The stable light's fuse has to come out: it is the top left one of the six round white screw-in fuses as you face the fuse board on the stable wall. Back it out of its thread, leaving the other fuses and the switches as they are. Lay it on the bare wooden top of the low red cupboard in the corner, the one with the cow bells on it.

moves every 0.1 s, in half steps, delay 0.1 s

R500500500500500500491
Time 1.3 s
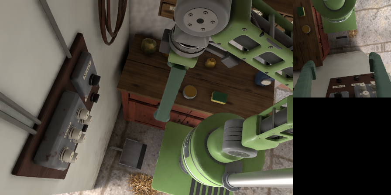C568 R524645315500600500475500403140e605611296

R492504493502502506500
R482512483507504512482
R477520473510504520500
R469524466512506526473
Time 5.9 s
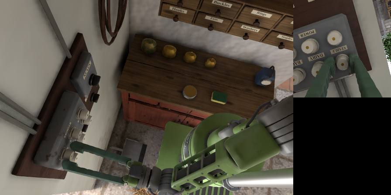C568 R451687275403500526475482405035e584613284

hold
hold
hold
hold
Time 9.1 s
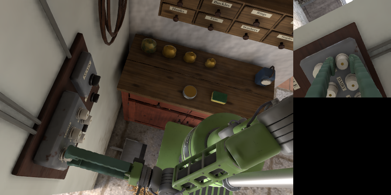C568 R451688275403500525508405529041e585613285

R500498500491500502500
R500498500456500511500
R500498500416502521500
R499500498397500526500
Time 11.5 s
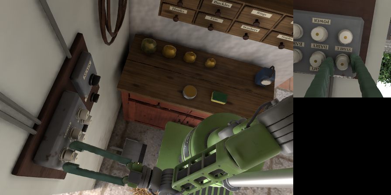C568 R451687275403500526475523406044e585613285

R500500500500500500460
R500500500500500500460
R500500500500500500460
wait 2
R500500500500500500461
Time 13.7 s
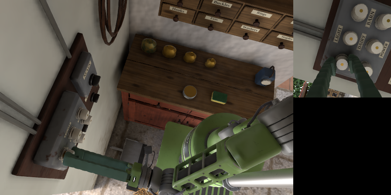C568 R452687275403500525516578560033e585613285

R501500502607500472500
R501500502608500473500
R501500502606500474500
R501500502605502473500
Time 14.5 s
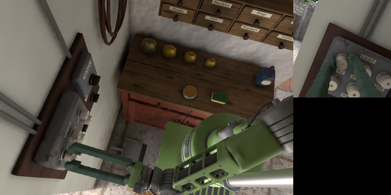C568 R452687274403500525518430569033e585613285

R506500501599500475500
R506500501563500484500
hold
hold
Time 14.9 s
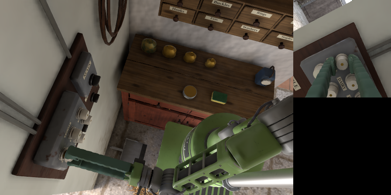C568 R452687274403500525507405529033e585613285

hold
R506500501500500500511
hold
hold
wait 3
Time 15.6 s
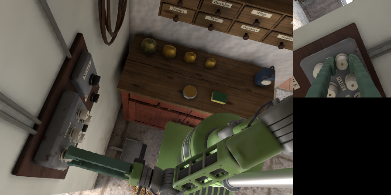C568 R452687275403500525507404529039e586613285

hold
hold
R500500500475500507500
R500500500433500518500
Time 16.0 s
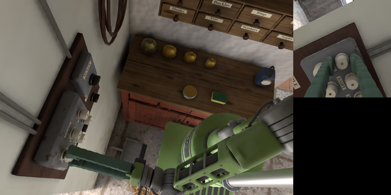C568 R453687274403500525508405531044e586613285

R497500500404500525500
R497500500394500526500
R500500500394500526500
R501500502393500528500
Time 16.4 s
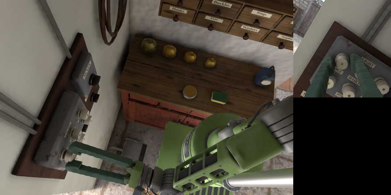C568 R452687274403500525522451585044e586613285

R500500500393502528500
R499500498394500526500
R500500500394500526500
R501500502393500528500
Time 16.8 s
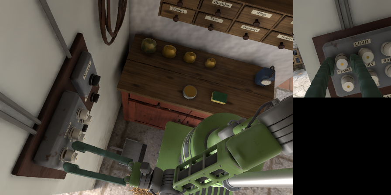C568 R452687274403500525525522594044e586613285

R497500500393500528500
R497502500394500526500
R500500500394500526500
R501498502393500528500
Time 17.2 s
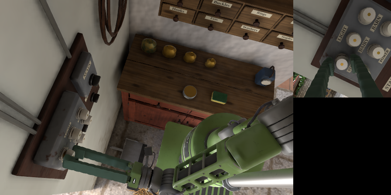C568 R452688275403500525510592539044e585613285

R500500500393500528500
R499502498394500526500
R500500500394500526500
R500500500392500527500
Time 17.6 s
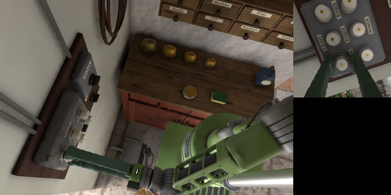C568 R452687274403500525490591460044e585613285

R498500501393500528500
R498500501395500527500
R500500500417500520500
R502500499460500510500
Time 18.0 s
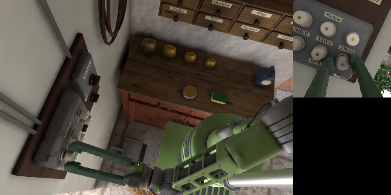C568 R452687275403500525476533409044e585613285

hold
hold
R498500501500500500460
R500500500500500500460
R500500500500500500460
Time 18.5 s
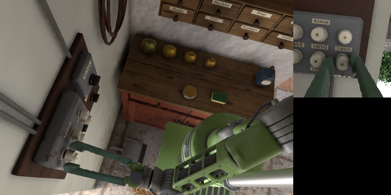C568 R452687275403500526475523406044e585613284

hold
hold
R500500500500500500462
hold
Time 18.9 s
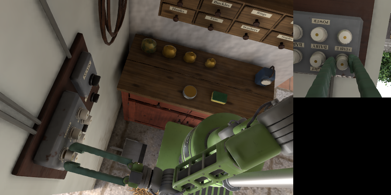C568 R452687274403500526475523406033e585613284

hold
hold
hold
R501500502525500493500
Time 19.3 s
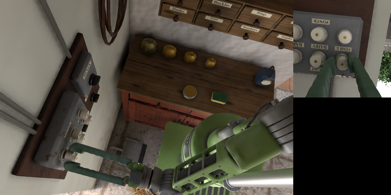C568 R452687274403500525475523406032e585613284

R501500502567500482500
R501500502596500475500
R501500502605500473500
R501500502607500472500
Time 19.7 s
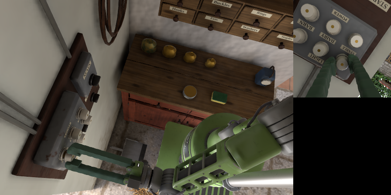C568 R452687274403500525484578439031e585613285

R500500500607500472500
R500500500607500472500
R500500500607500472500
R500500500607500472500
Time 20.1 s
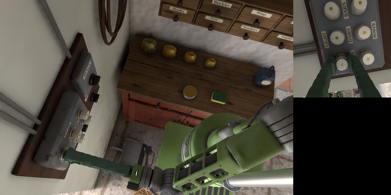C568 R452687274403500525504599515031e585613285

R500500500605500473500
R500500500605500473500
R501500502608502473500
R501500502608500473500
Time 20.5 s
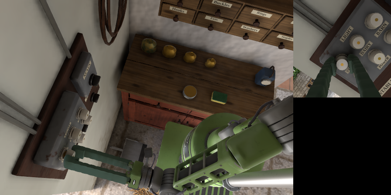C568 R452687274403500525519564575031e586613285

R501502502607500472500
R501502502607502472500
R501502502606500474500
R501502502606500474500
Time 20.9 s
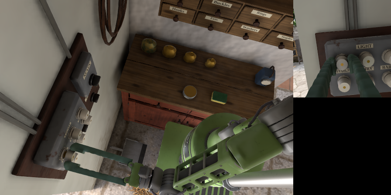C568 R452687274403500525524475594031e585613285

R501502502607502472500
R501502502607502472500
R503502500608500473500
R503500500608500473500
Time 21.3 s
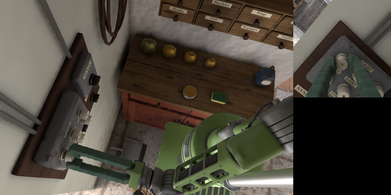C568 R452687274403500525512411545031e585613285

R503500500605500473500
R503500500581500478500
R503500500540500490500
hold
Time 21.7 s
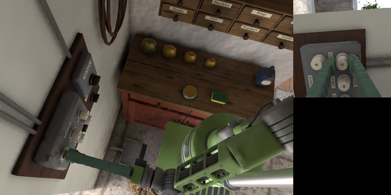C568 R453688274403500525497401489031e586613285

hold
hold
R513500498
R529500495
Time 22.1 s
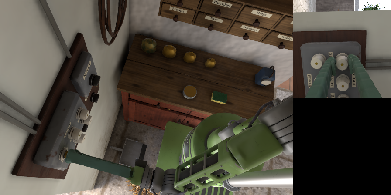C568 R453688274403500525497401489031e586613285

R543504500494504499500
R550512510489510496500
R549520521484516495500
R545528533480518493500
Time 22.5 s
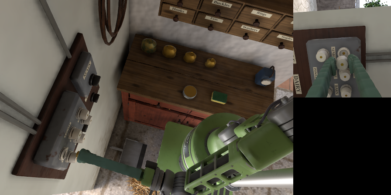C568 R464690276405504531495400497031e592612286

R543534543477522493500
R542538549476524491500
R539540551476526491500
R538542554476526491500
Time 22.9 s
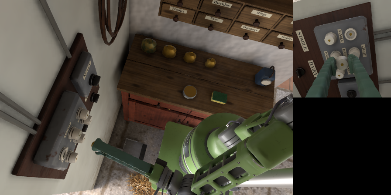C568 R473697285411514543491401514031e595612288

R535544556476526491500
R533544560476528491500
R529544561476528491500
R526544561477528493500
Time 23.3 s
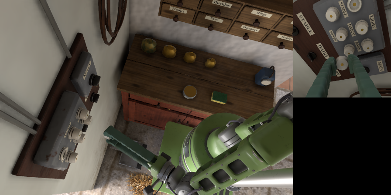C568 R481708299424531557490407536031e597611290

R527544562477528493500
R526544563477528493500
R527546565477528493500
R525548566477526493500
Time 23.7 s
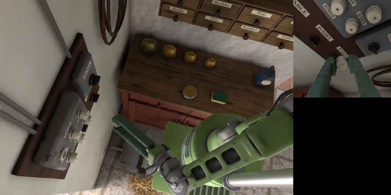C568 R487718313439545565495416554031e597611292

R524548565477526493500
R524550565477528493500
R524550565478528494500
R524552565478528494500
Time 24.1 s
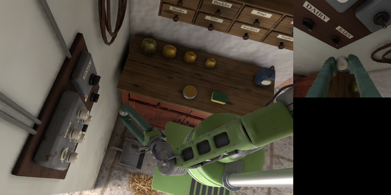C568 R492729327455560566503427568031e595611293

R527552565478528494500
R527552565478528494500
R525552566479528496500
R526554568479528496500
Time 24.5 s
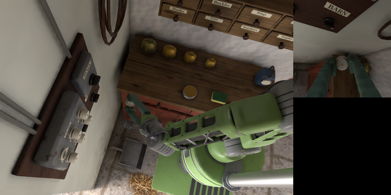C568 R498741342471573562516440578031e589612295

R526556568479528496500
R525558566480528497500
R525560566479528499500
R526560568479530499500
